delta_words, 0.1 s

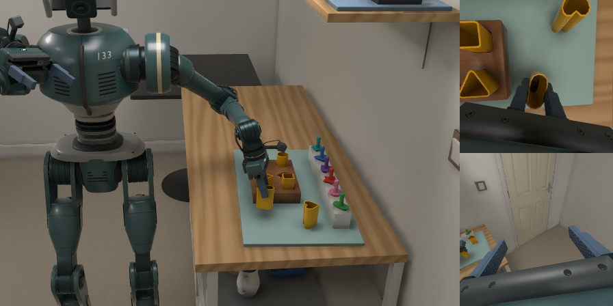R -400 450 1236, 78 32 -53, -48 -23 -85, 110. L 130 902 1526, 29 96 -7, -22 0 -98, 27. Base. Camera 1797, 1 45 89, 100 -2 0

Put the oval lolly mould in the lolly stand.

R right 0 L right 1 up 37 away 14 cw 8 close 5 B500500500
